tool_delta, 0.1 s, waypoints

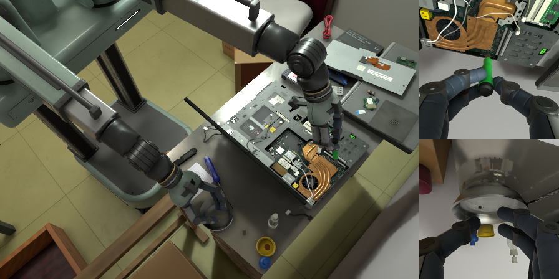R -60 792 220, 61 71 -36, 50 1 87, 20, tips 0 -19 146, 12 18 147, -12 18 147. L 240 695 364, 38 87 -32, 60 3 80, 6, tips 0 11 145, 12 -11 146, -12 -13 146. Camera 828, -8 87 48, 100 10 0

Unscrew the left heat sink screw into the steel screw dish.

R500500500t500500500i500500500m500500500 L496500503515501575494t500485493i500510496m500513495
